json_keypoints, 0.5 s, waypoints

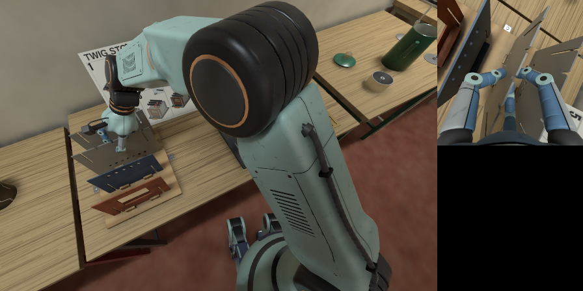R 351 487 111, -21 46 -86, 94 33 -6, 16, tips 0 -16 146, 13 8 146, -14 8 146. Camera 41 202 615, 47 -6 -88, -12 -99 0
{"arm": {"points": [376.4, 431.5, 214.5, 333.7, 481.0, 112.2, 367.5, 492.9, 110.2], "thumb": [0.0, -16.0, 146.4], "index": [13.4, 7.8, 146.5], "middle": [-14.3, 7.8, 146.5]}}

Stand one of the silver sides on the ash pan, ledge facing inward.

{"arm": {"points": [376.4, 431.6, 214.7, 340.5, 483.4, 112.1, 360.9, 490.6, 110.8], "thumb": [0.0, -12.4, 146.8], "index": [5.4, 2.8, 146.8], "middle": [-6.1, 3.5, 146.7]}}
